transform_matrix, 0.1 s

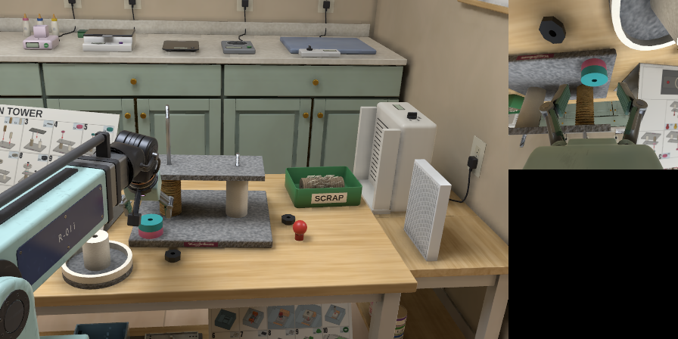R 663 -165 818, 52 -3 -86, 9 100 1, 79. Base. Camera -460 -279 1405, 91 -10 -39, -10 -99 3
matrix: -0.852 0.085 0.516 0.663 0.081 0.996 -0.032 -0.165 -0.517 0.014 -0.856 0.818; gripper: 0.079
base: 0.000 0.000 0.000

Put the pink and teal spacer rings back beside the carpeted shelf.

matrix: -0.863 0.065 0.501 0.662 0.058 0.998 -0.029 -0.163 -0.502 0.004 -0.865 0.818
